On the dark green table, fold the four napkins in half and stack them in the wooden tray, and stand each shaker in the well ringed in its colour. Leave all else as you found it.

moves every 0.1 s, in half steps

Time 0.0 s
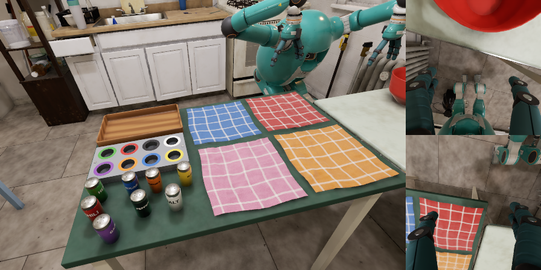C538 R582581488501600499591500541126t500425646i512574647m488574647e524552524 L687589488500600500409500459126t500575645i512426647m488426647e741542539

hold
B500499500
B501497499
B501494498
B502491497
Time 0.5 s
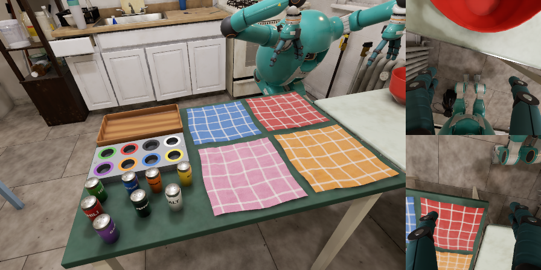C538 R581581487501600499591500541126t500425646i512574647m488574647e522552524 L686589488500600500409500459126t500575645i512426647m488426647e740542538

B502487496
B503485496
B503482495
B504479494
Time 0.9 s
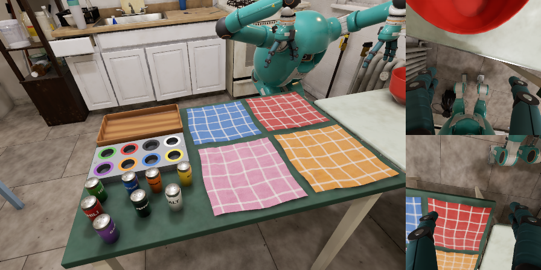C538 R574581484501600499592500540126t500425646i512574647m488574647e516552522 L679589483500600500408500460126t500575645i512426647m488426647e733542533

B504477493
B505475492
B505473492
B505470491
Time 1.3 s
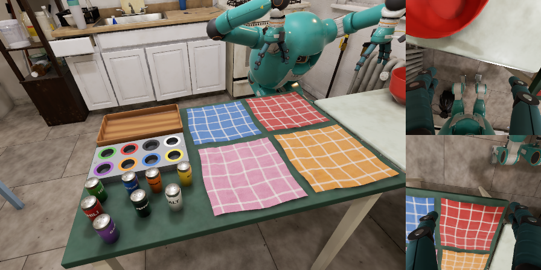C538 R562581479500600499593500538126t500425646i512574647m488574647e505552518 L666589475500600500407500463126t500575645i512426647m488426647e722542524

B506468490
B506467490
B506466490
B506464489
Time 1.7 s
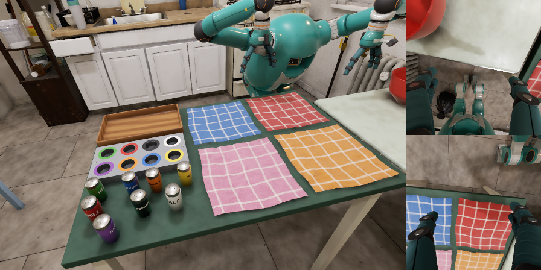C538 R547581474501600499594500535126t500425646i512574647m488574647e490552514 L652589467500600500406501465126t500575645i512426647m488426647e707542513

B507462489
B507462489
B507462489
B507461488
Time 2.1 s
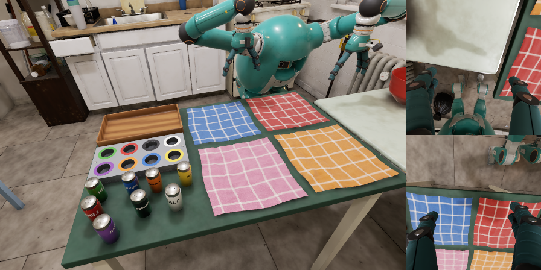C538 R527581466500600499595500532126t500425646i512574647m488574647e472552509 L631589456500600500405500469126t500575645i512426647m488426647e690542501

B507462488
B507462488
B507462489
B507462489
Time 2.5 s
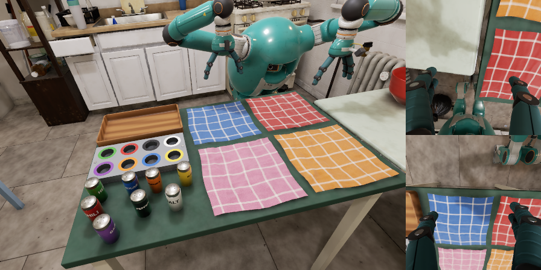C538 R507581461500600499596500528126t500425646i512574647m488574647e455552506 L611589447500600500404500472126t500575645i512426647m488426647e672542489

B506463489
B506465489
B506466490
B506467490
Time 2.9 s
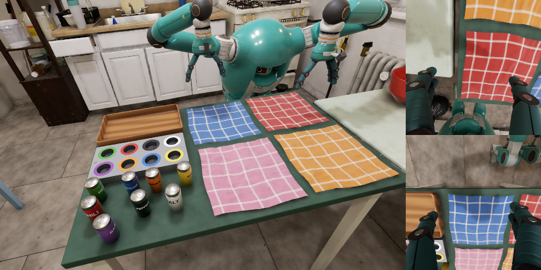C538 R489581456500600499597500525126t500425646i512574647m488574647e438552503 L593589439501600500403501475126t500575645i512426647m488426647e655542479

B506469491
B505471492
B505474492
B504476492
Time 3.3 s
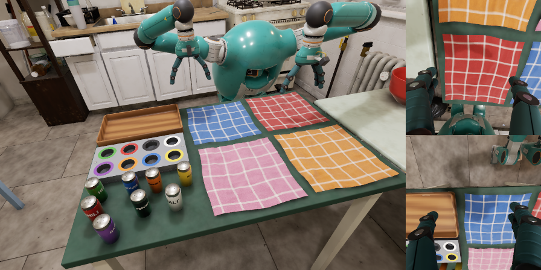C538 R474581453501600499597500522126t500425646i512574647m488574647e425552501 L577589432501600500402501478126t500575645i512426647m488426647e640542471

B504478493
B504481495
B503484495
B502487496
